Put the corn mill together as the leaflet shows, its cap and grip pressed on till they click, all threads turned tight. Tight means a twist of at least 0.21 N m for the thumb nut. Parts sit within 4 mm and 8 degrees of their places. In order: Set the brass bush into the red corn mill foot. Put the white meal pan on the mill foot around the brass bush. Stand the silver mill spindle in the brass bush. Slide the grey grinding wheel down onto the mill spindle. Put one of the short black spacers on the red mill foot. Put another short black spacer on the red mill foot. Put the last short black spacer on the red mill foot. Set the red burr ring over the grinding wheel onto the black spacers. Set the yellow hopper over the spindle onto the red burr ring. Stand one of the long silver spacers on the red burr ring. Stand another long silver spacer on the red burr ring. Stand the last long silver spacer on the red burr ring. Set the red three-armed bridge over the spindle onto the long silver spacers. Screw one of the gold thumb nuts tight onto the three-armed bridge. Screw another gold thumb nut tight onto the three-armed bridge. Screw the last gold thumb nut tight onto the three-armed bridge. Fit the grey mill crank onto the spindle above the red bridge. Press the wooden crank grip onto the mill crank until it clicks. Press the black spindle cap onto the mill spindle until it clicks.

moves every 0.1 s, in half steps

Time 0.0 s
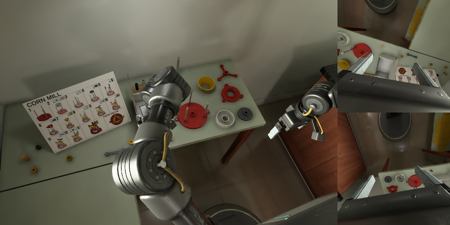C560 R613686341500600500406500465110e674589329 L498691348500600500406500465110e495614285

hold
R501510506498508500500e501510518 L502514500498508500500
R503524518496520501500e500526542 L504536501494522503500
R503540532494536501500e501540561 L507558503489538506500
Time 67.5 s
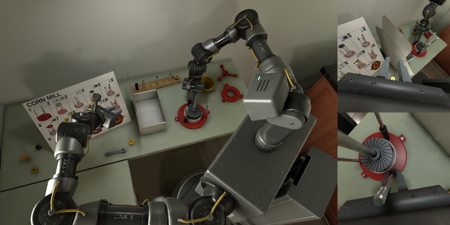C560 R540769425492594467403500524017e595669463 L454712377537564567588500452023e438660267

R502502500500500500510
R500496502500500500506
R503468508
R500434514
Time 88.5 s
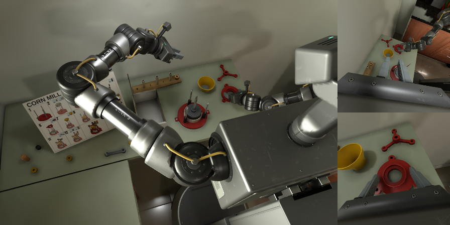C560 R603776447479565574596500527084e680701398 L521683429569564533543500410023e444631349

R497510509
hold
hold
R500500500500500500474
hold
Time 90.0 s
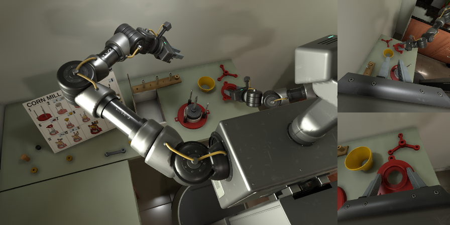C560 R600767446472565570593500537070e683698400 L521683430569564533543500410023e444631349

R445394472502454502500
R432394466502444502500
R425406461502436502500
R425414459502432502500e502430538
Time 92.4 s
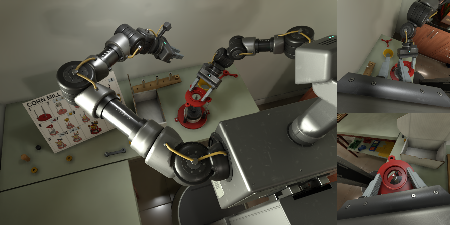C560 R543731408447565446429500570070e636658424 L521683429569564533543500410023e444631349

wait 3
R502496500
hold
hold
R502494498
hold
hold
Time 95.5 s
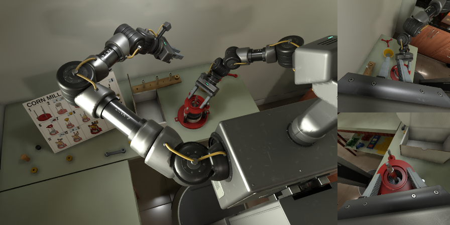C560 R543748408447565446429500570070e631668421 L521683429569564533543500410023e444631349

R502524500
R502524500
R500528500
R500534500
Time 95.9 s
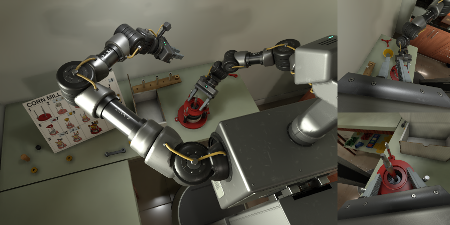C560 R543754408447565446429500570070e630672420 L521683429569564533543500410023e444631349

R502540500
R502538500
R502522500
hold
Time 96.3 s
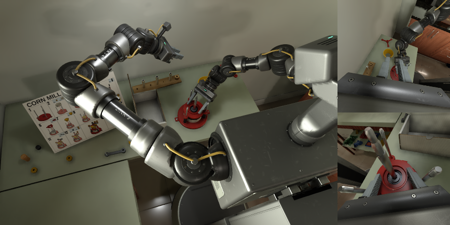C560 R543761408447565446429500570070e627676417 L521683429569564533543500410023e444631349

hold
hold
hold
R500500500500500500510
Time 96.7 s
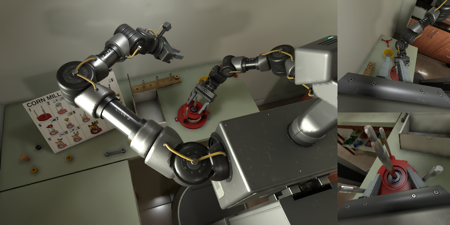C560 R543761408447565446429500570070e627676417 L521683429569564533543500410023e444631349

R502496502
R512482510500502500500
R524470523500506500497
R543466542502518498500
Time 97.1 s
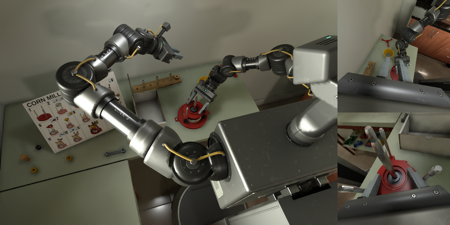C560 R543760408446564446429500571073e628676418 L520683429569564533544500410023e444631349

R562472562503532493500
R579488579505546491500
R578508585504554489512
R569512599504564487500
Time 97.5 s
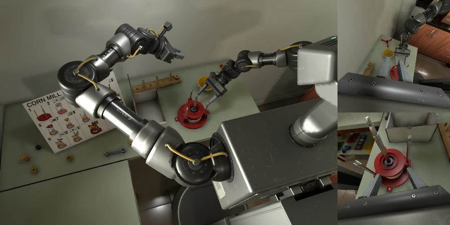C560 R557757422437569464450501587070e647674421 L522683429569564533543500410023e444631349

R558512605504572487525
R549510610504576485500
R543510611504572485515
R533510598502560490500
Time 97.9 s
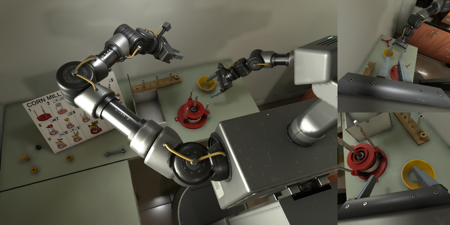C560 R565759440434575492490501600102e660675419 L521683429569564533543500410023e444631349

R522514582501548492505
R513514559501536492500
R504510542501526494500
R504504524
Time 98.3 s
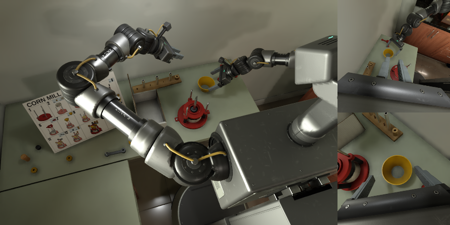C560 R570762455440579514522500597110e660677419 L521683429569564533543500410023e444631349

hold
hold
R500500500500500500500
hold
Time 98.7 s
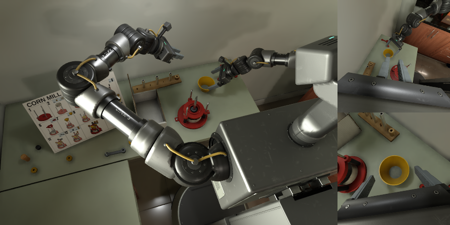C560 R570762457440579515524500597110e659677419 L521683429569564533543500410023e444631349

hold
hold
hold
hold
R492512501
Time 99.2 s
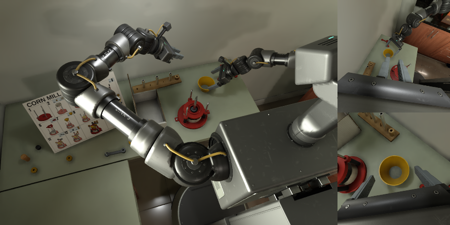C560 R570762457440579515524500597110e659677419 L521683429569564533543500410023e444631349

R482524503
R474530502
R474526504
R478522503
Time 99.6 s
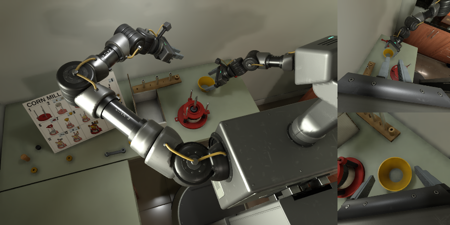C560 R566767457440579515524500597110e654680418 L521683429569564533543500410023e444631349

R486520502
R494512501
hold
hold
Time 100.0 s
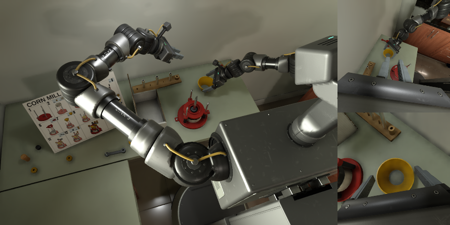C560 R564770457440579515524500597110e651682417 L521683429569564533543500410023e444631349

R500500500500500500478
hold
hold
hold
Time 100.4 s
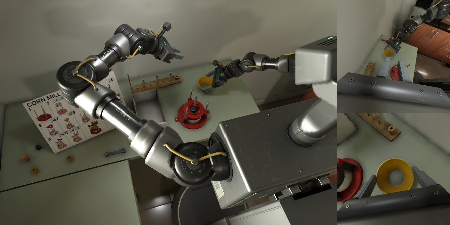C560 R564770457440579515524500597098e650682417 L521683429569564533543500410023e444631349

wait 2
R497470494
R494438487
R489410477
R487406466
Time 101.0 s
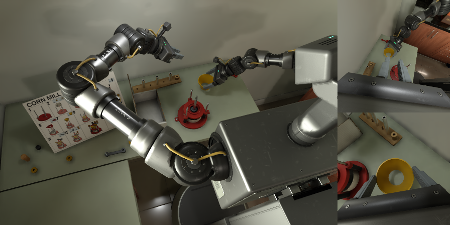C560 R563760455440579515524500597098e654677419 L521683429569564533543500410023e444631349

R479400453
R476402445500500500500
R472410437
R472420435
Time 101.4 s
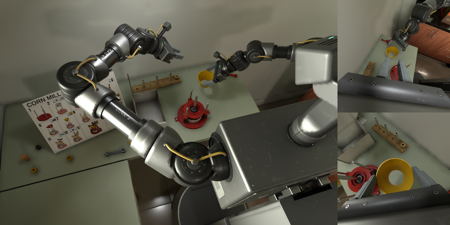C560 R559744447440579515525500597098e658668422 L521683429569564533543500410023e444631349

R472424431
R470426434
R470428434
R470426432
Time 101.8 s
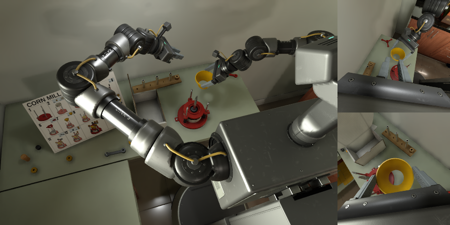C560 R554729434440579515525500597098e656661424 L521683429569564533543500410023e444631349

R467426426
R464430419e445446508
R466442424
R470458432
